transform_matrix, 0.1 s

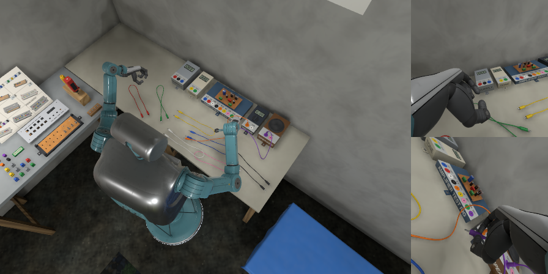R 538 -247 106, 4 -12 -99, 99 14 2, 1, tips 18 35 106, 18 57 108, 6 45 63. L 523 356 265, -1 -50 -87, -100 2 0, 9, tips 17 -30 106, 18 -64 108, 6 -43 74. Base. Camera -187 -461 1527, 38 22 -90, 45 -89 -3
right matrix: -0.138 0.990 0.040 0.538 0.983 0.142 -0.120 -0.247 -0.124 0.023 -0.992 0.106; gripper: 0.001; thumb: 0.018 0.035 0.106; index: 0.018 0.057 0.108; middle: 0.006 0.045 0.063
left matrix: -0.021 -1.000 -0.011 0.523 -0.868 0.023 -0.497 0.356 0.497 -0.001 -0.868 0.265; gripper: 0.009; thumb: 0.017 -0.030 0.106; index: 0.018 -0.064 0.108; middle: 0.006 -0.043 0.074
base: 0.000 0.000 0.000

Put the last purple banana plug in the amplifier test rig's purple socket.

right matrix: -0.176 0.975 0.136 0.565 0.920 0.212 -0.329 -0.236 -0.350 0.068 -0.934 0.121; gripper: 0.000; thumb: 0.018 0.041 0.103; index: 0.020 0.050 0.104
left matrix: -0.021 -1.000 -0.011 0.523 -0.867 0.024 -0.498 0.355 0.498 -0.001 -0.867 0.265; thumb: 0.017 -0.029 0.106; index: 0.018 -0.064 0.107
